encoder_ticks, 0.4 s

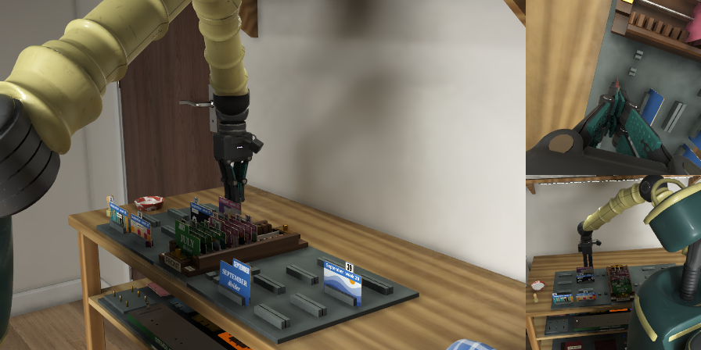R joints 124 -1 23 80 -25 -49 -37, 852 -7 87, 0 0 -100, -93 36 0, 0. Torso joints 603. Camera -486 -1029 541, 80 56 -24, 57 -82 -2
3457,2033,2315,2962,1762,1495,1624,0,603

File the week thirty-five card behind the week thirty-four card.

3465,2035,2316,2964,1763,1489,1623,0,603
